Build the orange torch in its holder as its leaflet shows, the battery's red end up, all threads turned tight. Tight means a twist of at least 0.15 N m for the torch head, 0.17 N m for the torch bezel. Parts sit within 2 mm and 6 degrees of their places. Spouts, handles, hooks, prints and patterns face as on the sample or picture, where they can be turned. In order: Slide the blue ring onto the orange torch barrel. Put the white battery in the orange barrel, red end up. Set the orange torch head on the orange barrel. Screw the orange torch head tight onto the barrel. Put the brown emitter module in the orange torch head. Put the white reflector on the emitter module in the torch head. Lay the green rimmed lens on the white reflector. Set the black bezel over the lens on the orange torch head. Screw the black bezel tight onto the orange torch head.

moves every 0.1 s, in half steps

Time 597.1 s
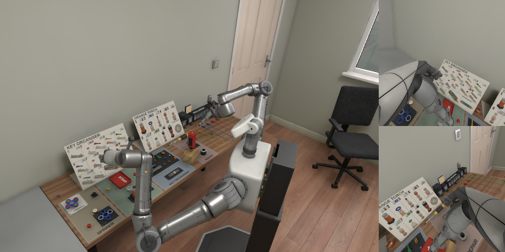C532 R529716611425566500517519597103t509490633i525612635m507613635r489613631e628668637 L422702497504562578600495499104t509510633i525388635m506387635r489387631e471742410

R502498499 L502498499
R502496499 L502496499
R503490500e499490498 L502490499e498492501
R503482500e498482501 L504482499e500484500
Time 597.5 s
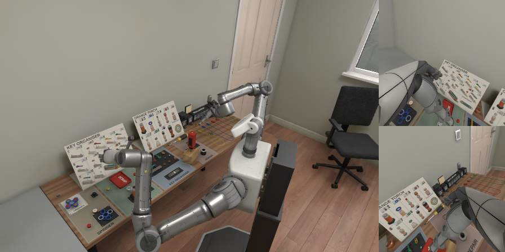C532 R529714611425566500517519597103t509490633i525612635m507613635r489613631e628668637 L422701497504562578600495499104t509510633i525388635m506387635r489387631e471741410

R503474498e497472500 L504472499e501476502
R503468498e497464500 L502466499e500468503
R502458499e499458498 L502458499e500462503
R503452500e499456498 L502452499e497456502
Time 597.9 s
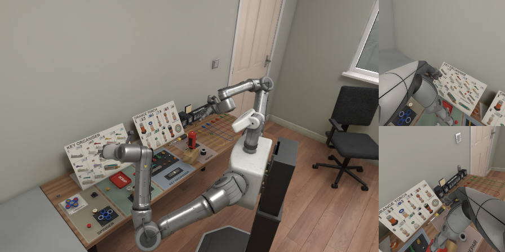C532 R529707611425566500517519597103t509490633i525612635m507613635r489613631e628661637 L422693497504562578600495499104t509510633i525388635m506387635r489387631e471735410

R503446500e502456499 L503444500e497450502
R503448500e499456498 L503448500e497452502
R502456499e497456500 L503456498e498458501
R502460499e497456500 L502458499e501462502
